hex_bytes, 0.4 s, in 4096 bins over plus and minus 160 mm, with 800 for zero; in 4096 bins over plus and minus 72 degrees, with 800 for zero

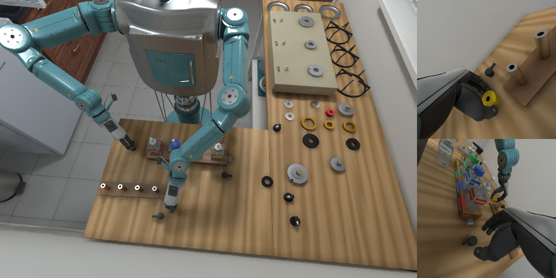R -358 815 377, 0 100 0, 65 0 -76, 42, tips 15 18 124, 24 76 126, 6 76 126. L -137 876 136, 0 100 0, 21 0 98, 33, tips 16 -23 124, 24 -71 125, 6 -71 125. Base. Camera 893, 1 90 43, 100 -1 0

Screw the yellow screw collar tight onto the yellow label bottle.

81B88A96C8008008008F38008008008008008008008008008028047FD800800800D2A7FA7A97E77F48377F07F58377ED800800800
